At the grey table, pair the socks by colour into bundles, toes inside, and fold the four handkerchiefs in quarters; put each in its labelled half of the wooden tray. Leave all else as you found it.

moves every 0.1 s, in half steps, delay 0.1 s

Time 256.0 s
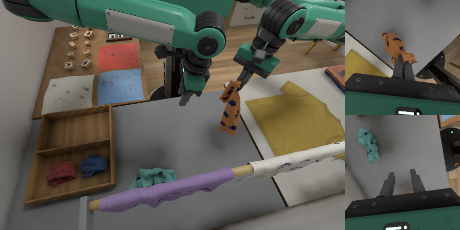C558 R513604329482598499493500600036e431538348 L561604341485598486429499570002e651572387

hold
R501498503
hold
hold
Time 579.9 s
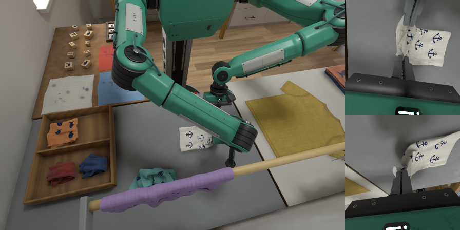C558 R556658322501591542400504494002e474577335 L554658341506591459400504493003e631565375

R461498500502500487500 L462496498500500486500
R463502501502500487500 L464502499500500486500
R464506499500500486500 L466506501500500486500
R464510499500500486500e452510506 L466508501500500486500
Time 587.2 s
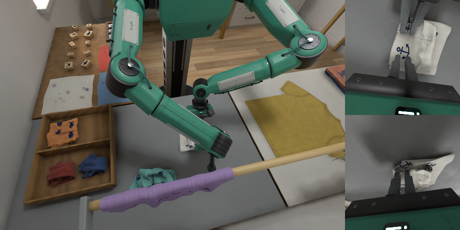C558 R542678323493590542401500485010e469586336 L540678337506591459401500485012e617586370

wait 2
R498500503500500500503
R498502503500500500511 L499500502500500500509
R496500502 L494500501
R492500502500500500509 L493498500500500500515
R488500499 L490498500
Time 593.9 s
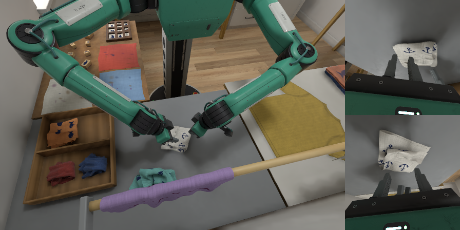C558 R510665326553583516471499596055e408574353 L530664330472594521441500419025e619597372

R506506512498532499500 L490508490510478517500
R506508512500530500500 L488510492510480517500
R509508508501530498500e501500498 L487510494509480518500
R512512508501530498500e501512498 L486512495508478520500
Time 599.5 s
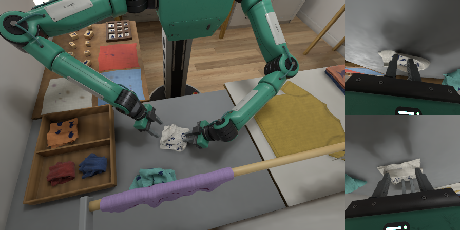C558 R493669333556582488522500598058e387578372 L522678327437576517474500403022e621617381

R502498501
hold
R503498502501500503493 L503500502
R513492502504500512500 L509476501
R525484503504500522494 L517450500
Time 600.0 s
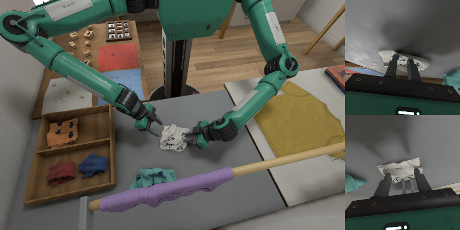C558 R493668333554583488522499598051e388578372 L522678327438576517474501403022e621617381

R529486503505498528500 L528440502499496497500
R529492503505498528496 L539444507499494494503
R532496503506498526500 L545448509497492493500
R533496501506498526497e569480438 L549452510497490493500
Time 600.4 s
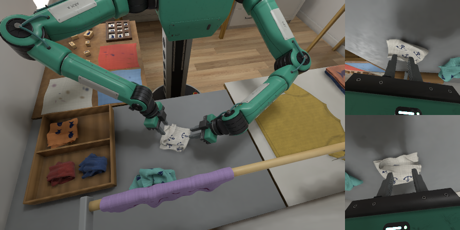C558 R499666333539592492521500598042e397575362 L528667327439578515476501403025e629611381

R536498501507498529500 L550456512498488492500
R540502501507498532496 L549460514498488492503
R545506505508498535500 L549462517499488494500
R548506504507498536500 L551464518501488496500
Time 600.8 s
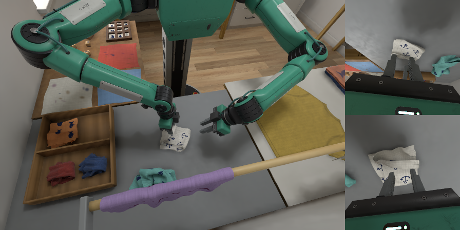C558 R507666333518598497519499598035e414572349 L539657329443582509485500401028e640603385

R542510502506498533500 L551464518499486494500
R532514503504500529500 L551464518500484493505
R518522505503500524500 L552458516501480488500
R508530506503500517500 L551454513499478487500
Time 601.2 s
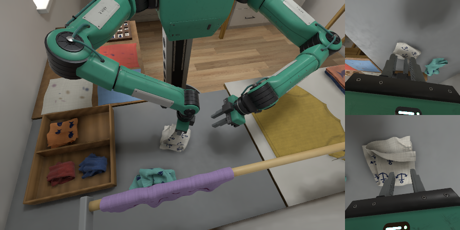C558 R517670334490599502518500598035e437571339 L551648334447585501499501400033e651596391

R502538504503500509500 L536466511500482490500
R499538502501500506500e526518494 L519482508502490494500
R497524501 L508492503e501490498
hold
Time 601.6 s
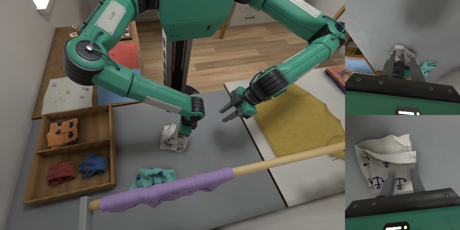C558 R517678334482598504519500598035e446575337 L558643336453588496510501401033e657590395

hold
hold
hold
hold
hold
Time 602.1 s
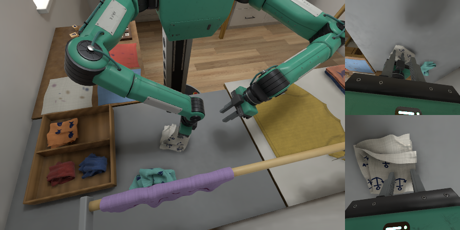C558 R517678334483598503518500598035e447574337 L559642335453588496510501400033e657589395

R499498502
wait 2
R485498504
R474498506
R470498508
R468498507
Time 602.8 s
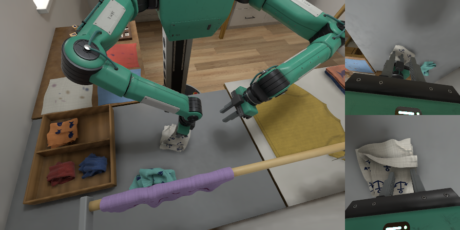C558 R515678334483598503519500598035e444574337 L559642335452588496510501400033e657589395

R469498506
R471498507
R471498507
R468498507
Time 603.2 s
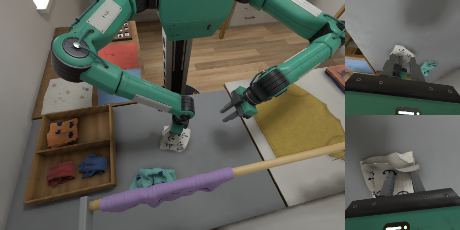C558 R508678336483598503518500598035e438573339 L559642335453588496510501400033e657589395

R468500507
R470500508
R472498510
R471496507
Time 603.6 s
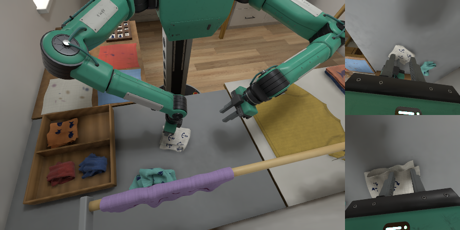C558 R501678337483598503518500598035e432573341 L558642335453588496510501400033e657589395

R477488506
R482480505500500500497
R491474503
R499472502
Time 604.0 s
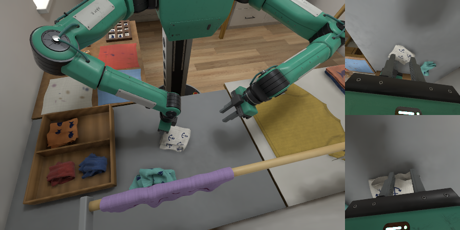C558 R496676338483598503518500598035e426571343 L558642335453588496510501400033e657589395

R507472500
R513474499
R520472499
R524474497
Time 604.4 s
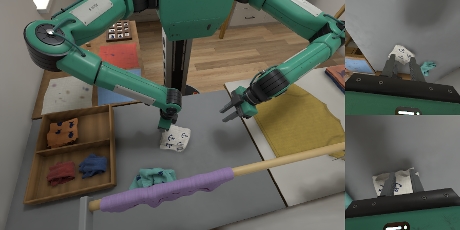C558 R496670337483598503518500598032e425568343 L558642335453588496510501400033e657589395

R517484500
hold
hold
hold
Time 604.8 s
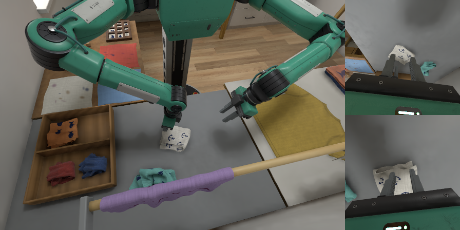C558 R500667337483598503519500598032e428567342 L559642335453588496510501400033e657589395

R508498481501500496506
R514496461502498489510
R517496458501498488500e500504500
R516496460501500488513e507502497
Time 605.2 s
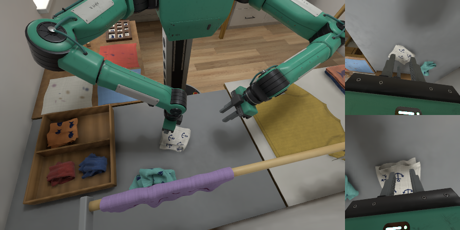C558 R501667334485599504518499598032e427567343 L558642335453588496510501400033e657589395

R516498460501500488500
R513504460501500488515
R512518462500500490500
R511526464500500490500 L499498502
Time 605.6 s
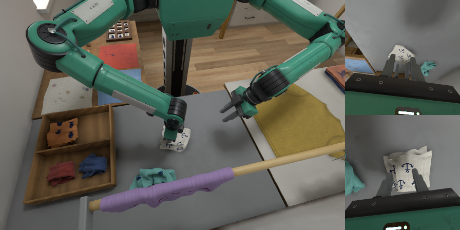C558 R505667324494600505517496598044e427569342 L559642335453588496510501400033e657589395

R509534477500500493500
R504538491
R501542498498500499500
R499540502
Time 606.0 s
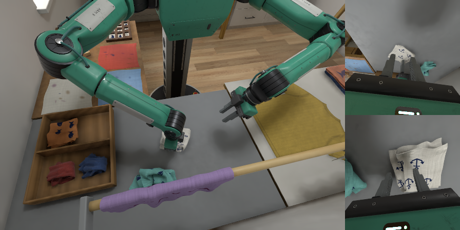C558 R507674317500600506517494598047e429574342 L558642335453588496510501400033e657589395

R499522502
hold
hold
R499502504500500500495
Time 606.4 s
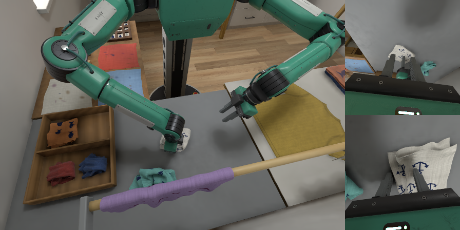C558 R507680317500600505517495598048e430577341 L558642335453588496510501400033e657589395

R500502507500500500490
R502502508
R502500508500500500495
R502500511
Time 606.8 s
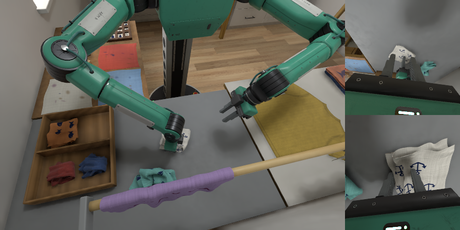C558 R507680318500600505518495598037e430577341 L558642335453588496510501400033e657589395

R500500510500500500495
R500500507
R500500507500500500495
R502500508
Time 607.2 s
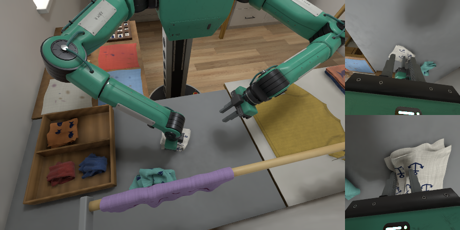C558 R507680319501600505517495598027e430577341 L558642335453588496510501400033e657589395

R500500507500500500495
R500500510
R500500510500500500495
hold
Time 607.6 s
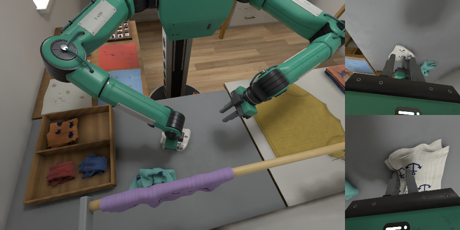C558 R508680320501600505517495598017e430577342 L558642335453588496510501400033e657589395

R500500507500500500496
R502500508
R502500508
R500500507
